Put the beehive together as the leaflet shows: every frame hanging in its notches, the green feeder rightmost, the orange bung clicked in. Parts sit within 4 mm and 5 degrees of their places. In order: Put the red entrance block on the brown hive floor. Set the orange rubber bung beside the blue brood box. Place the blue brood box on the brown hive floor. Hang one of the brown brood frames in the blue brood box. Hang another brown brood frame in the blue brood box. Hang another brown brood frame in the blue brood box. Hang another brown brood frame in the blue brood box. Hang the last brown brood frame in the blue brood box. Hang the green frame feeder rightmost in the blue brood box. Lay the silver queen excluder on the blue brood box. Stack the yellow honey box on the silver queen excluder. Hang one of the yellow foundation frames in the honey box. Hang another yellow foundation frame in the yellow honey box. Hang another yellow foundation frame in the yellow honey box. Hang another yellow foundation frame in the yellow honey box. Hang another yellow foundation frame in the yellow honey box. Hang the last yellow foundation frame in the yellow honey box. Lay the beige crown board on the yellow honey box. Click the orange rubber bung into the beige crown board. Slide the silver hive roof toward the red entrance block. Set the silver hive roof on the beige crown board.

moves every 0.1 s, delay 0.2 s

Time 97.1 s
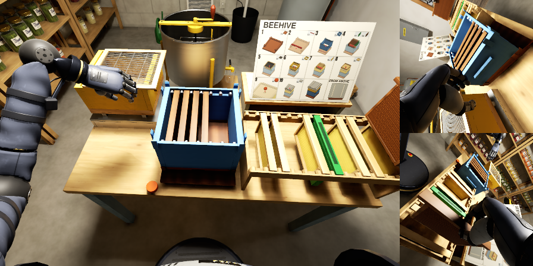C554 R646584339501598517400500506007t515531624i515562625m507545564r490541557l478542551e636548264 L438605364501591541400499504036t515479625i521428626m504427626r488427622l473425609e396598283

R454480513
R450489510r500502499
R448495508
R446498507
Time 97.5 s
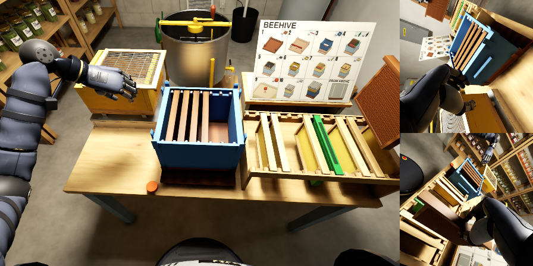C554 R628573344501599517400501506008t515531624i515562625m507545563r490542556l478542551e635546266 L438605364501591541400499504036t515479625i521428626m504427626r488427622l473425609e397598283

R445500507e498497503
R445500507
R445499507
R446500507
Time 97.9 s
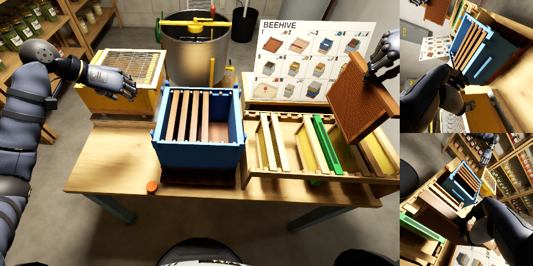C554 R605572347502599517400501506008t515531624i515562625m507545563r490543556l478542551e635545267 L438605364501591541400499504036t515479625i521428626m504427626r488427622l473425609e397598283

R446500507
R446499507
R446499507
R445500507e487494524
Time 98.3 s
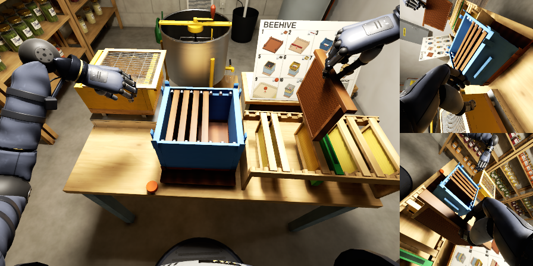C554 R581572351501599517400501506008t515531624i515562625m507545563r490543556l478542551e632545273 L438605364501591541400499504036t515479625i521428626m504427626r488427622l473425609e397598283

R445500506501499501500e485492525
R446499506
R447499507
R446499507
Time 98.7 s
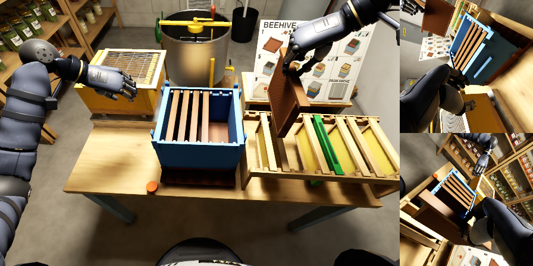C554 R557572354501599517400500505008t515531624i515562625m507545563r490543556l478542551e627543284 L438605364501591541400499504036t515479625i521428626m504427626r488427622l473425609e397598283

R446500507
R447502508e471494529
R450507509e471494526
R455510509e472497523
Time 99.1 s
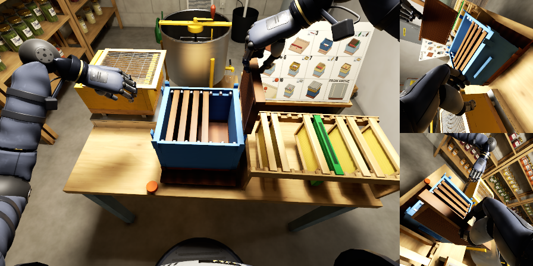C554 R533572357501599517400500505008t515531624i515562625m507545563r490543556l478542551e616541298 L438605364501591541400499504036t515479625i521428626m504427626r488427622l473425609e397598283

R467511507
R480509505
R492505502
R498500500
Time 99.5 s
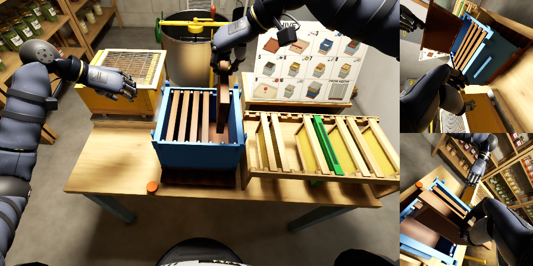C554 R516577361501599517400500505008t515531624i515562625m507545563r490543556l478542551e604540308 L439605364501591541400499504036t515479625i521428626m504427626r488427622l473425609e397598283

hold
hold
R500504499500499500500
R501510499
